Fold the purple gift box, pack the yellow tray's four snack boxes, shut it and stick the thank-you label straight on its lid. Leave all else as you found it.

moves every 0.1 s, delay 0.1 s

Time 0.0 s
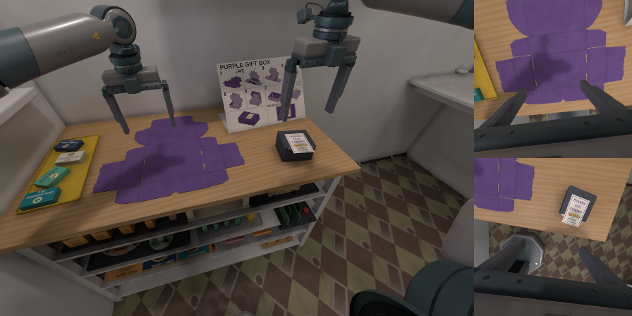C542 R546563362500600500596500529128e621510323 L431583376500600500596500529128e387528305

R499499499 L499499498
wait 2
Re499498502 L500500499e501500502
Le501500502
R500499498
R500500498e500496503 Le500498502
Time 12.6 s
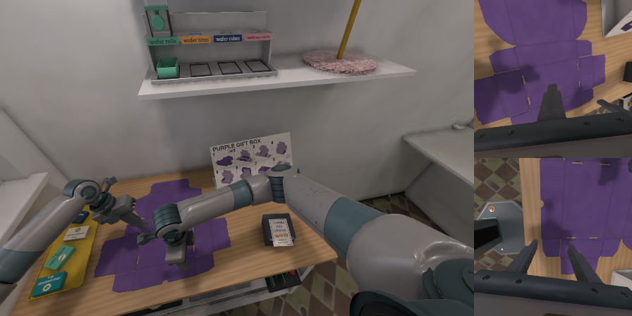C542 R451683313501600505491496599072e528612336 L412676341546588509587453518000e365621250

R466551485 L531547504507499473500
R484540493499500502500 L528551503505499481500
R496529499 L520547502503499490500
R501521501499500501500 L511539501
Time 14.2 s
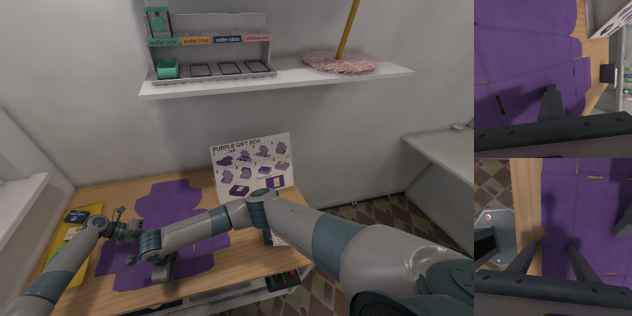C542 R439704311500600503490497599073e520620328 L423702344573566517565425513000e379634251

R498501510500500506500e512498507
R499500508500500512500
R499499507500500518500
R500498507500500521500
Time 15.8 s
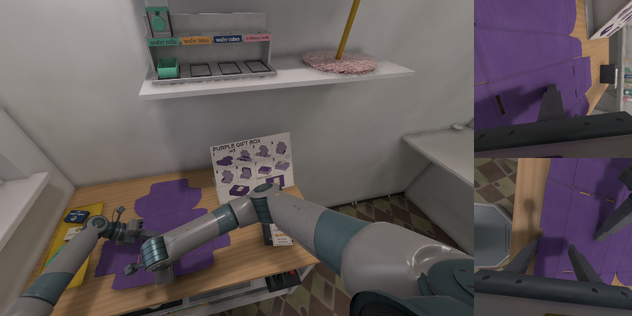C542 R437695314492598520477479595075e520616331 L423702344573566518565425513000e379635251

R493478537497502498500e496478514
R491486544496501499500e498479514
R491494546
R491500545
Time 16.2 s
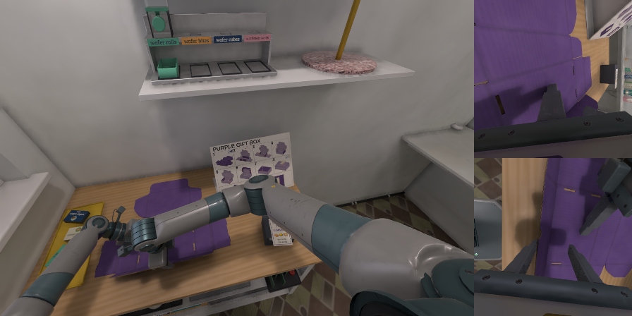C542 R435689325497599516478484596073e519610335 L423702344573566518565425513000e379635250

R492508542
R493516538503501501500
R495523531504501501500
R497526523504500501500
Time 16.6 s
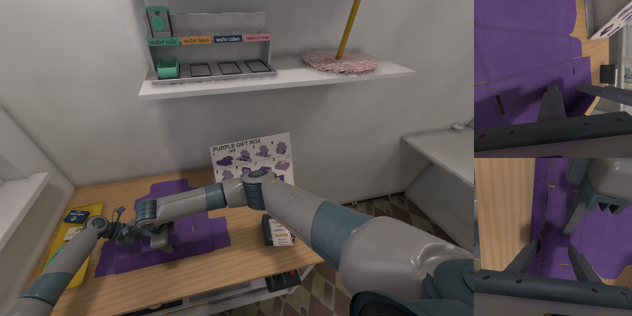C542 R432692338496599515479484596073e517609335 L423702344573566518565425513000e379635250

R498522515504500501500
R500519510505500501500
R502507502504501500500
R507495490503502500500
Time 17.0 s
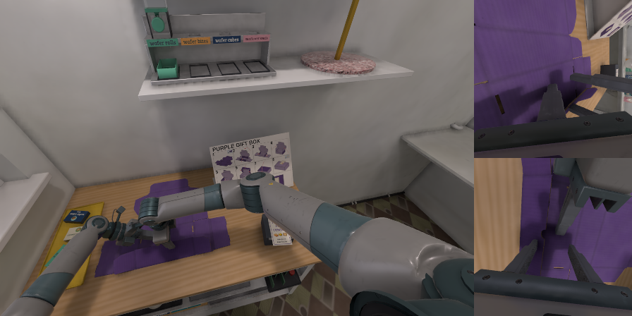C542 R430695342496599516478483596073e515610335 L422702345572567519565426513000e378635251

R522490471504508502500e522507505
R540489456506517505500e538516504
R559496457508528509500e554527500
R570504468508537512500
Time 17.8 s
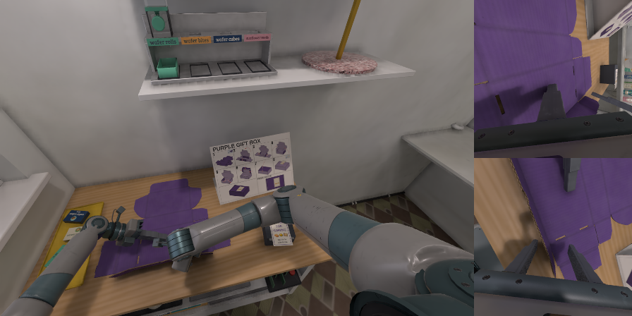C542 R462696325492595532540474588072e550627329 L423702343573566518565425513000e379635249

R546510493502545518500e552531467
R539509493501544518500
R530507494501537515500
R522506495500529512500
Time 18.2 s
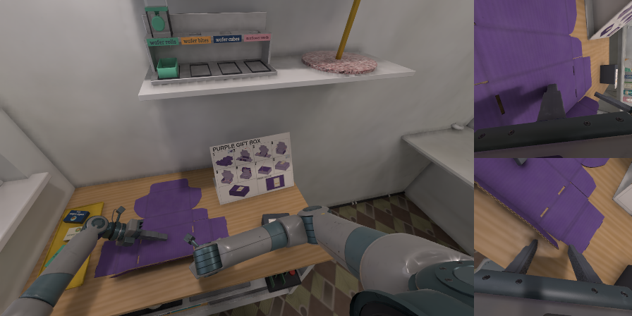C542 R477699322491592538582486555072e566637317 L423702344573566518565425513000e379635250

R513503497500518507500
hold
hold
R500500500
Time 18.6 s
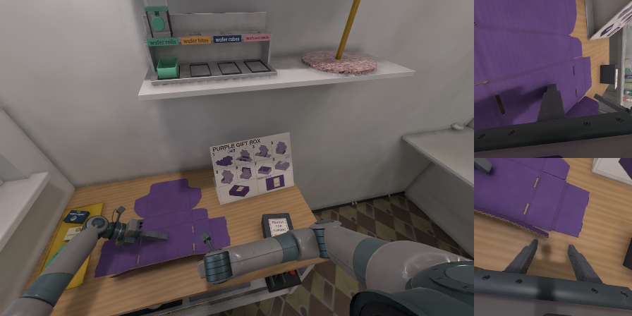C542 R481700321491591540593493537072e569640313 L422702344573566518565425513000e379635250

hold
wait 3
R499500500
hold
hold
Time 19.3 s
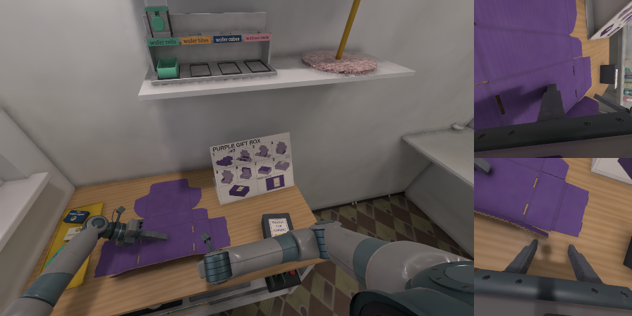C542 R481700322491591540593493537072e569640313 L423702344573566518565425513000e379635250

hold
R498501510500505503500
R495502521499511506500e500499502
R489502533498513506500e494496507
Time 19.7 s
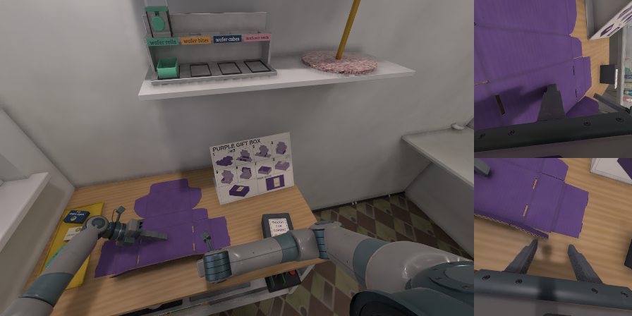C542 R480701324491591540595495532072e569640313 L423702344573566518565425513000e379635250

R482502540496511504500
R473501538490506501500
R465501531485503498500
R458500519479501496500
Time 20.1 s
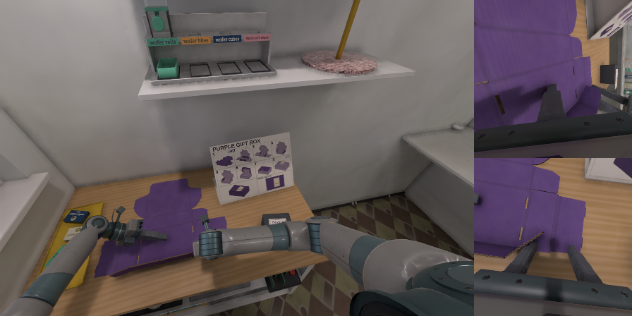C542 R472702337493595532597500523072e562638318 L422702344573566518565425513000e379635250

R454500504475501495500
R454499488476500495500
R456498475481500496500e445492501
R469498472488500497500
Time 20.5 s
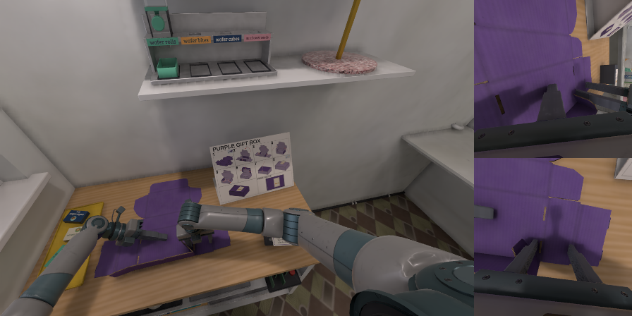C542 R457702335499600505597500523072e542634321 L423702343573566518565425514000e379635249

R481499475
R492499484
R499499493
R505498507
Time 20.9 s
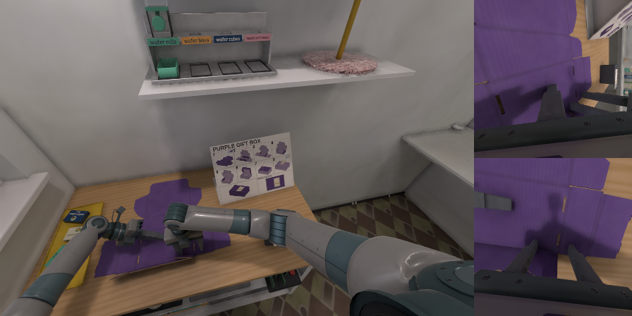C542 R452701329500600500597500522072e537634319 L423702344573566518565425513000e379635250

R513497520
R528492531
R539487539
R535486547500498501500
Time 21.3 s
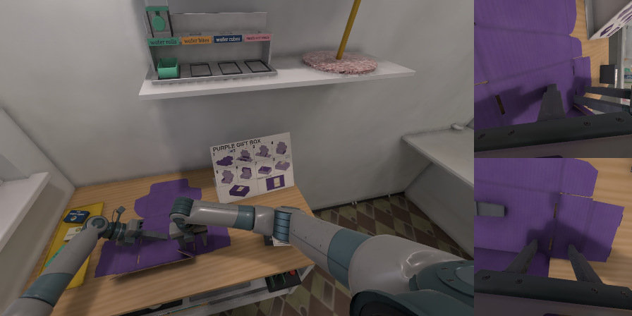C542 R460699338500600500597500522072e543632323 L423702344573566518565425513000e379635250

R521488555499496502500
R501493560499494503500
R486497563499493503500e478473522
R479499560500492503500
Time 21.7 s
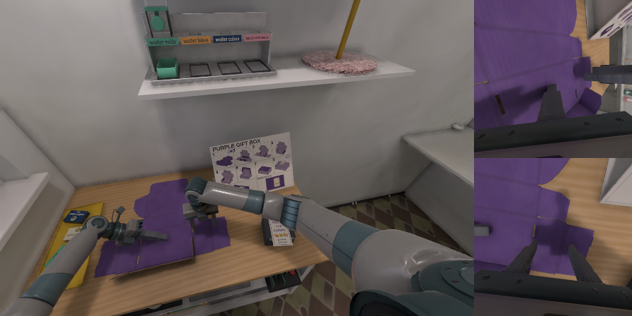C542 R462697357497600499596503528072e544626330 L423702343573566518565425513000e379635249

R479501555500493503500
R486509537
R493518519501498500500
R498522506
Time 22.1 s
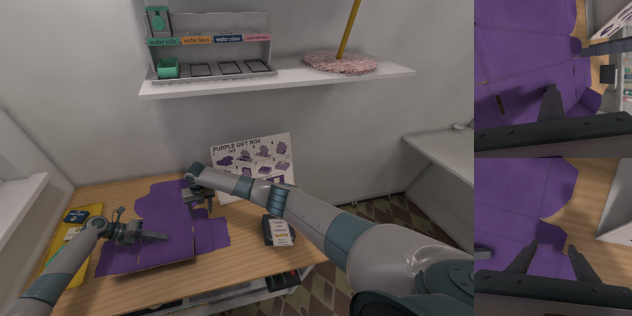C542 R457699371495600498594505534072e535620333 L423702343573566518565425514000e379635249

R499519500
R499512499501500499500
hold
hold
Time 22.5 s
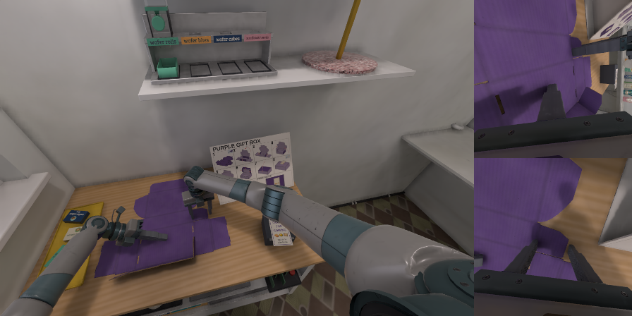C542 R457704372497600499594503534072e532620332 L423702343573566518565425513000e379635249

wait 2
R497502499 L502513494
R493502498
R491501498 L502514495
R491501498501500501500 L503515496
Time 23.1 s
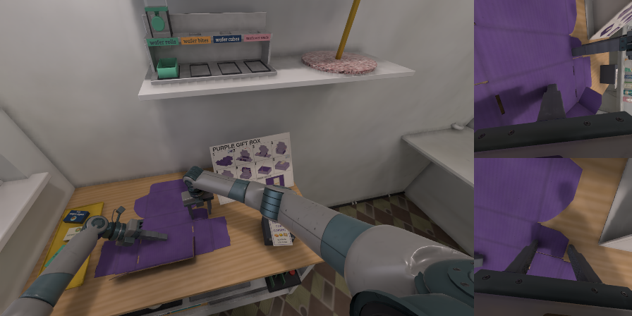C542 R455704372497600499594504534072e530620332 L422702344573566518565425514000e379635250

R492501498506500503500
R492500498511500505500
R493499498516500508500
R493499497518500510500
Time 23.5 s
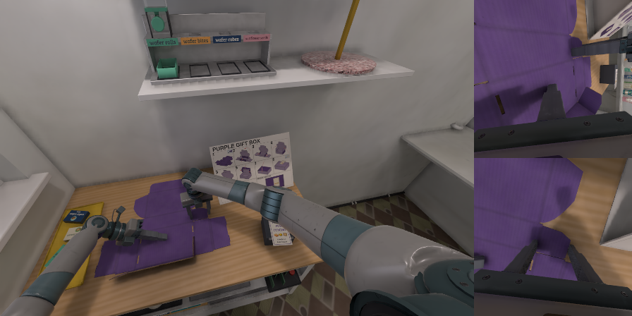C542 R455704372495600507594503534074e535623331 L422702344573566518565425514000e379634251

R493498496517500511500
R493498496513501510500e525513493
R492498498507507508500
R491497500501513508500
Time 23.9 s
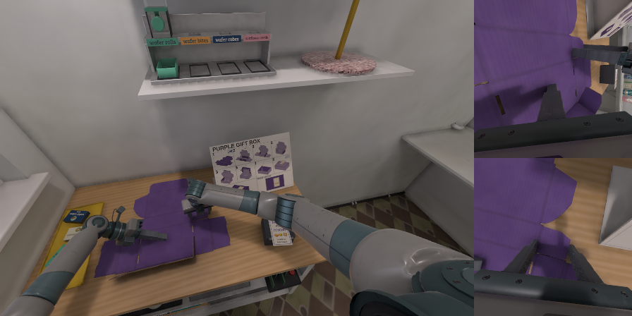C542 R454703372486595526594505533074e544628328 L422702344573566517565425514000e378634251

R491495500493513509500
R492492500486509511500
R493488498480502510500
R491484497478497509500
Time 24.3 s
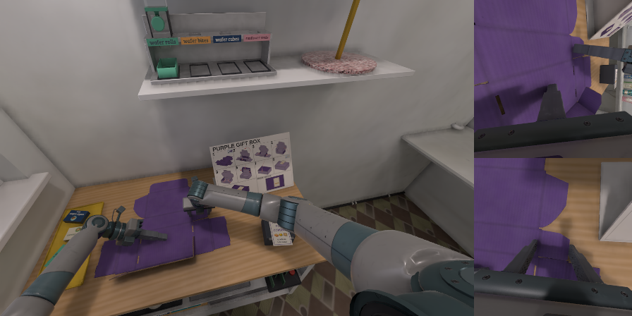C542 R454701373481596521597515519074e545628329 L422702344573566517565425514000e379634251

R488479495480493505500
R484476494484492502500
R478474493490494499500
R473474492495497497500
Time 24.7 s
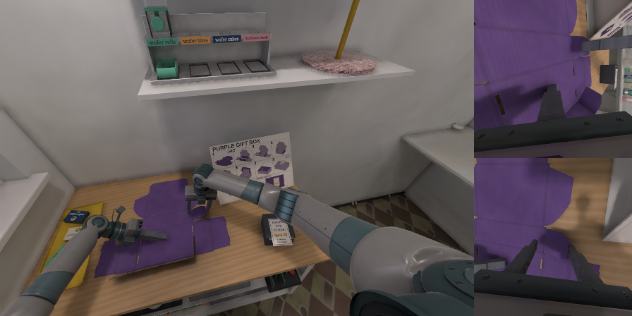C542 R451695372477597498595523521073e539622333 L422702344573566517565425514000e378634251

R467479492499499495500
R463485491501499494500
R459493490502500495500
R458500490
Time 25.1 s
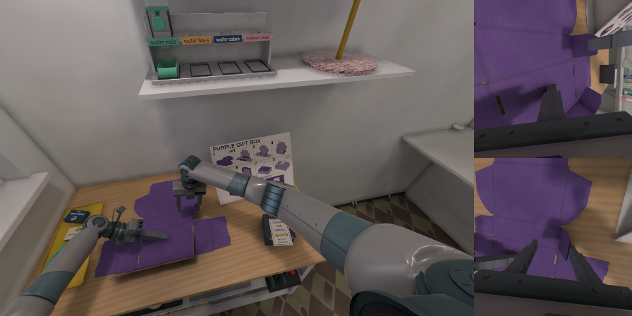C542 R441688369483598496596518523072e526616333 L423702344573566517565425514000e379634251

R460509490500500500500
R464517491500500502500
R472523494500500503500
R480526496500500503500
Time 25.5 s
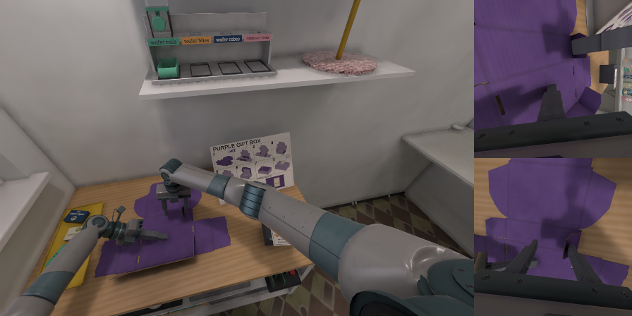C542 R428692366484599496596517522072e512614329 L423702344573566517564425514000e379634251

R488524497499500503500
R494519498499500503500
R498512499
R500504500 L502513496
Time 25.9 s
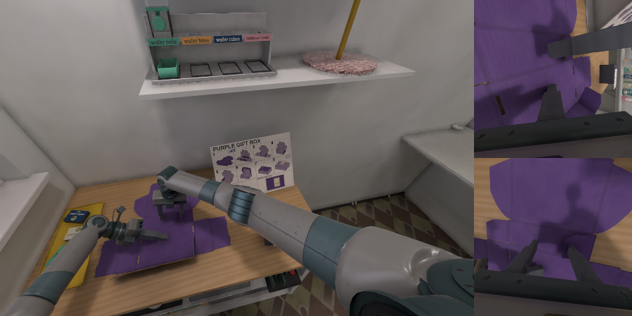C542 R423699365481598495595520522072e507615326 L423702344573566517564425514000e379634251

R505491501501500499500e507497506 L502502497
R512479503501500497500 L501489498498501504500
R526464506502500494500 L496473496497500509500
R537454508502500491500 L489459495496500515500
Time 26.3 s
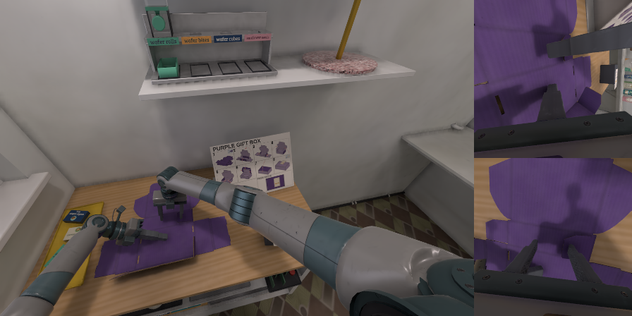C542 R425696365483598496596518523072e513614328 L423701343572568516566426515000e378633249

R538453506502500490500 L482451492496500522500
R531460505502500491500 L478454489495500525500
R519475502501500494500 L478462489495499524500
R510488502 L481470492495499520500
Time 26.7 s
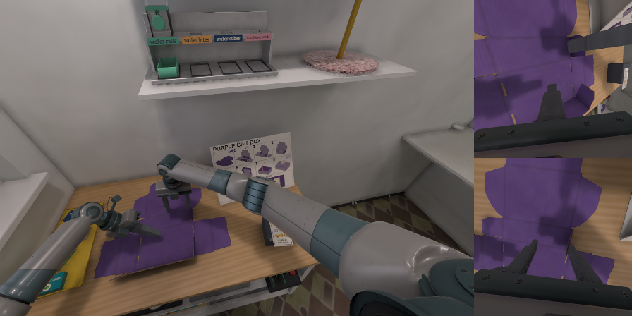C542 R436682367493600499597507523072e520611334 L417686340553584513582446518000e367624248

R504496500 L488480495496499513500
hold
hold
hold
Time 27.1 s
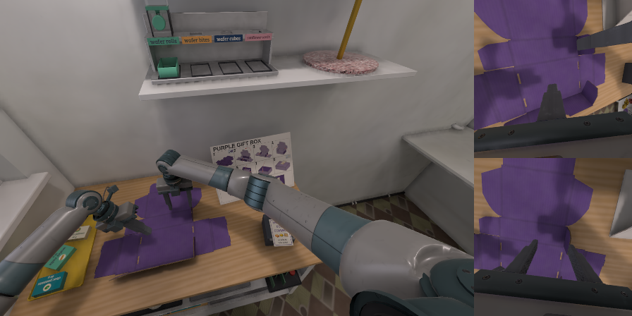C542 R438680368494600499597506523072e520610334 L413680339540591510589459521000e365620249

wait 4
R502500499 L502500499
hold
hold
R502500486499500505460 L495500487503500504540
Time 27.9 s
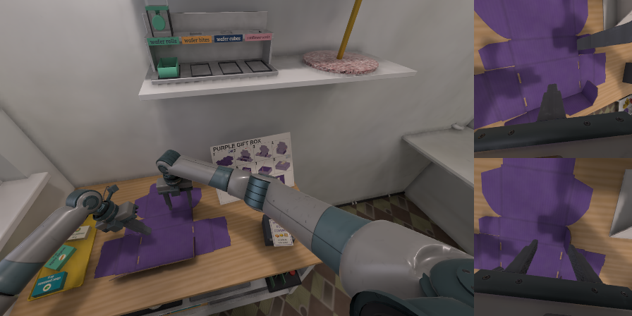C542 R438680367494600499597506523072e520611334 L413680338540591509589459521000e365620250

R503501472497500511460 L486501472505499508540
R504504451495500519460e552538489 L474502451508498514540
R503507437494500524466 L467502436511497518533
R501521435494500523500 L462502426513496520500
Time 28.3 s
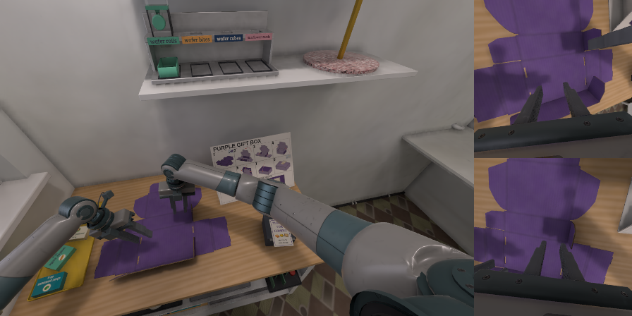C542 R438681357481598496595520522012e535621330 L407681328530594516592468520064e358618233

R498535442495500519500 L460502422513496521500
R495542459497500512500 L459502422513496522500
R495539474 L459506428513497521500
R496526488 L463524450510497517500
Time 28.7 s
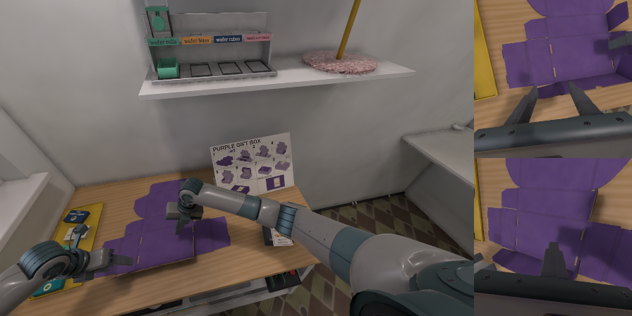C542 R437692340461592491589539521000e544635321 L392682303504595532597488522072e348606205

L468543476507498512500e503498471
L477551498504499507500
L485546508
L492530508
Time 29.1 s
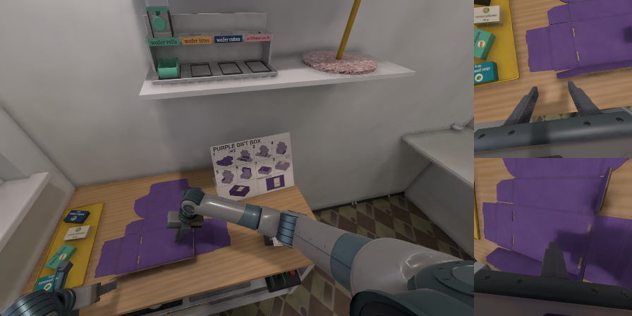C542 R436697338461591491589540521000e544636319 L382695295491591540597499523072e350607198

hold
hold
hold
R501499499
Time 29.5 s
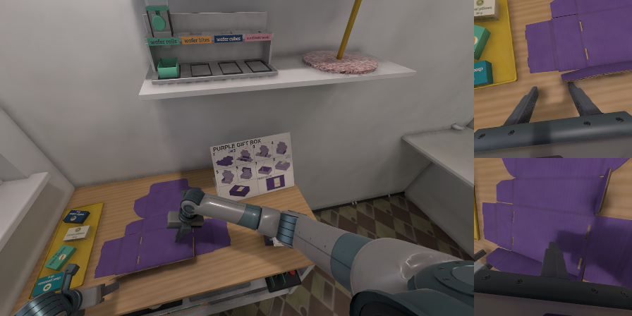C542 R436697338461591491589540521000e544636319 L381701297491591540597500523072e351610199

hold
R501499499
hold
L501498500
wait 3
R501506499
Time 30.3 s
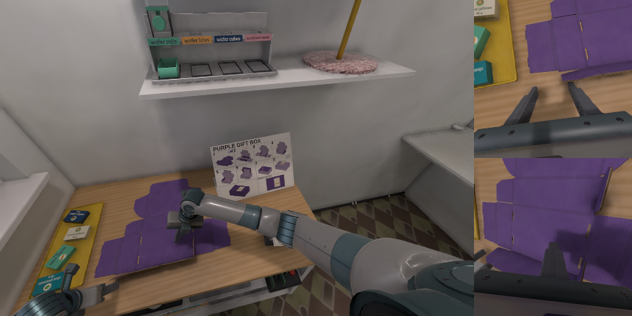C542 R436697338461591491589540521000e544636319 L381701297491591540597500523072e351610199

R500512498 L500499501
R500518497 L498499510
R500518497 L496499521
R500517498499500500500 L496499534499500500500
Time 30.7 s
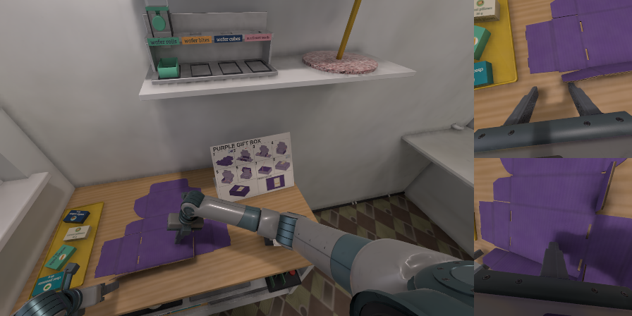C542 R436702338461592491589540521000e543637317 L380701299491591540597500523072e352611201

R500513498 L499499543497500500500
R501513498 L507500547492500499500
R501512498500500500500 L516500546486500497500
L528501538479500495500
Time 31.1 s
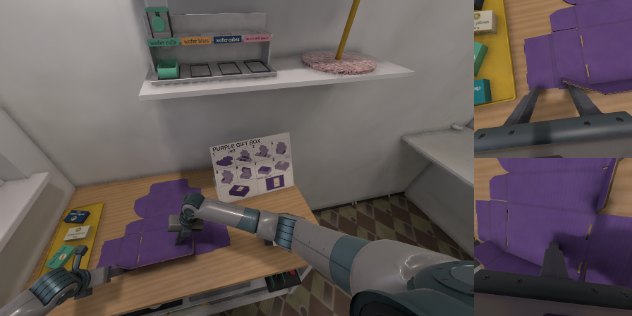C542 R435703339460591491589541521000e542638318 L380701313491593535597500523072e355618217

L539500528475500494500
L548498513476500494500
L551498500480500495500
L543498489487500497500
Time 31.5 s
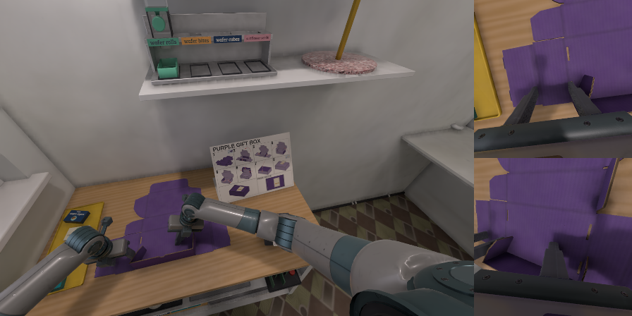C542 R435703338460591491589541521000e542638317 L392702321498600509597500523072e363625238

L529499486493500499500
L515499489
L505499495
L493498504
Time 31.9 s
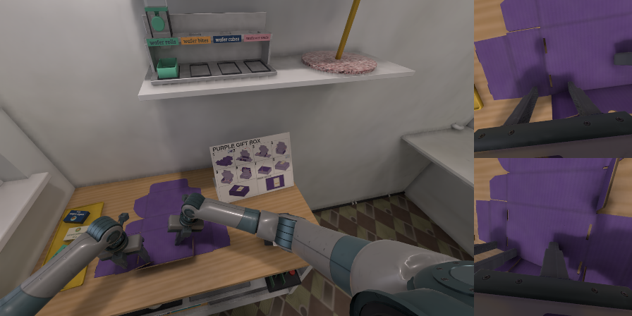C542 R435703338460591491589541521000e542638317 L401701318499600501597501523072e366627241

L481497512
L462492516e487484508
L449487518
L449486527500502499500
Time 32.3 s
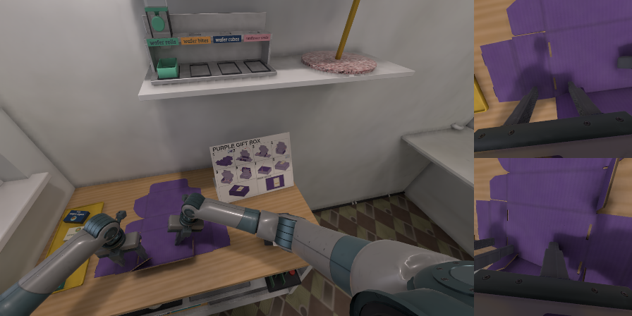C542 R435703338460591491589541521000e542638317 L394700321499600500597501523072e362623243

L458488540500504498500
L473492554500506497500
L485496563501508497500
L492498564501508497500
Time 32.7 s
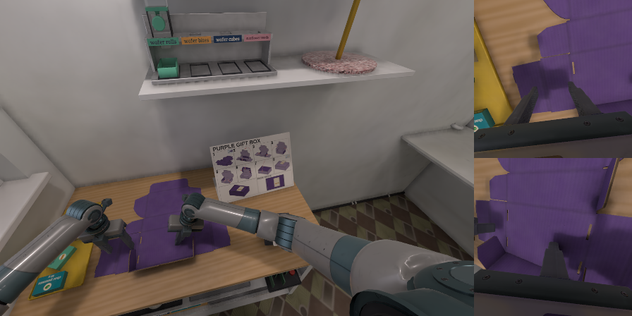C542 R435703338460591491589541521000e543638317 L381696335502600500598498518072e364618255

L495501558501507498500
L497509540
L499519521501502501500
L501522507501501502500
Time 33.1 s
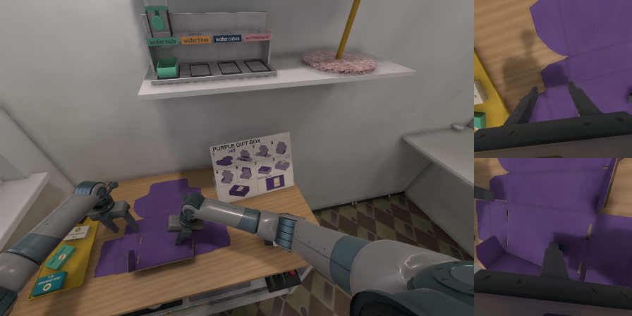C542 R435703338460591491589541521000e542638317 L379698352505600500599495511072e372617269

L501520501
hold
L501506500500500501500
hold
